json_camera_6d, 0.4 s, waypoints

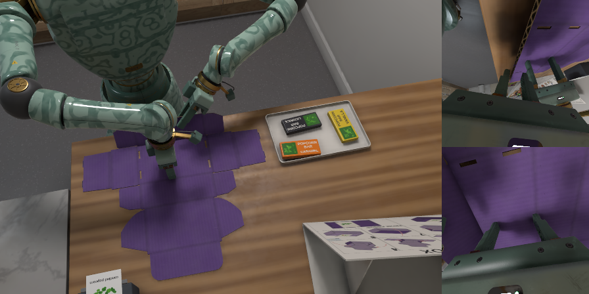R -143 44 977, 2 51 86, 21 84 -50, 71. L -112 -74 993, -57 71 41, 16 59 -79, 24. Base. Camera 876, -2 -51 -86
{"right": {"position": [-0.143, 0.044, 0.977], "rotation": [0.977, -0.191, 0.093, 0.212, 0.838, -0.502], "gripper": 0.071}, "left": {"position": [-0.112, -0.074, 0.993], "rotation": [0.807, 0.387, 0.446, 0.156, 0.588, -0.793], "gripper": 0.024}, "base": [0.000, 0.000, 0.000]}

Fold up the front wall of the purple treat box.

{"right": {"position": [-0.142, 0.044, 0.979], "rotation": [0.977, -0.191, 0.095, 0.213, 0.838, -0.503], "gripper": 0.072}, "left": {"position": [-0.109, -0.058, 0.998], "rotation": [0.794, 0.361, 0.488, 0.163, 0.647, -0.745], "gripper": 0.000}, "base": [0.000, 0.000, 0.000]}
